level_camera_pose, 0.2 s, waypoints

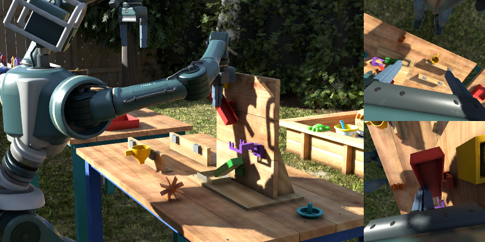R 115 295 1801, -3 99 12, 89 -3 46, 2. L -165 96 1851, 0 100 0, -61 0 80, 110. Base. Camera 594, 0 19 98, 100 1 0
R529574700497599512589497546002 L459524713500600500439500580110 B500500500

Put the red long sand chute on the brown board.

R529574700497599512589497546000
